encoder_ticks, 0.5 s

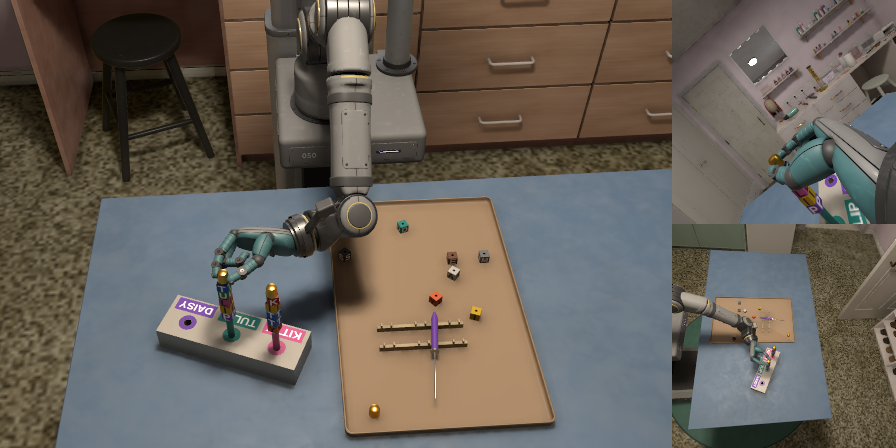R joints -5 46 -5 88 79 -71 44, 624 -182 1015, 85 -52 -4, -52 -86 0, 3, tips 12 29 104, 13 52 105, 6 38 53. Torso joints 515. Base. Camera 1356 -87 1852, -70 6 -71, 8 100 0
1994,2567,1987,3052,2951,1238,2551,3,12,29,104,13,52,105,6,38,53,515,0,0,2048

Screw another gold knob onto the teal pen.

2184,2424,1922,3317,2023,1458,3136,9,12,24,104,13,55,105,6,37,54,515,0,0,2048
